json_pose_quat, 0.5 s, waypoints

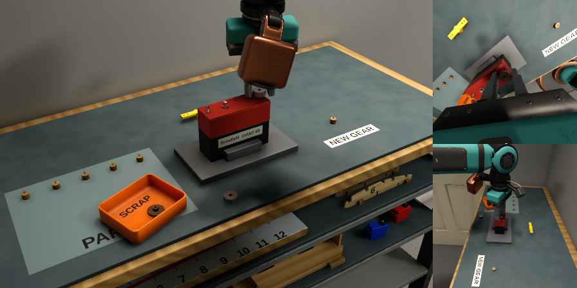R 637 359 130, 0 0 -100, -37 -93 0, 29. Camera 6 755 520, 74 -36 -56, -45 -89 -2
{"arm": {"position": [0.637, 0.359, 0.130], "rotation": [0.001, -0.982, 0.190, 0.000], "gripper": 0.029}}

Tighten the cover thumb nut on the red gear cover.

{"arm": {"position": [0.637, 0.359, 0.129], "rotation": [0.000, -0.795, 0.607, 0.000], "gripper": 0.016}}
